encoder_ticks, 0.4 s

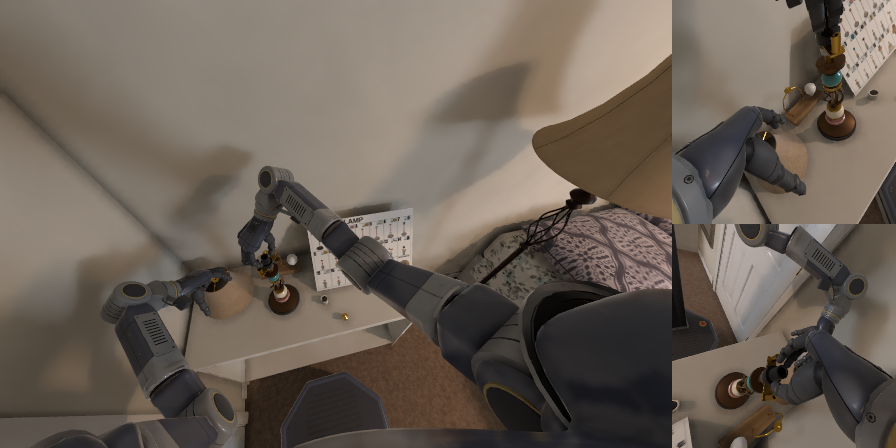R joints -20 59 -17 37 52 -97 -91, 492 110 332, 0 0 -100, -59 81 0, 29, tips 15 25 124, 24 69 125, 7 69 126, -10 41 66, -22 40 59. L joints 15 14 17 83 33 -85 -53, 462 280 223, -9 -19 -98, -91 43 0, 96, tips 14 10 124, 24 -103 125, 6 -104 125, -10 -40 66, -22 -39 60. Torso joints 785. Base. Camera 109 -17 901, 62 -15 -77, -23 -97 0
1817,2721,1852,2473,2637,941,1012,29,15,25,124,24,69,125,7,69,126,-10,41,66,-22,40,59,2223,2205,2246,2998,2422,1082,1440,96,14,10,124,24,-103,125,6,-104,125,-10,-40,66,-22,-39,60,785,0,0,2048

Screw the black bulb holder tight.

1799,2770,1839,2384,2646,914,910,29,15,25,124,24,69,125,7,70,126,-10,41,66,-21,40,59,2223,2205,2246,2998,2422,1081,1441,96,15,9,125,24,-103,125,6,-104,126,-10,-40,65,-21,-39,59,785,0,0,2048
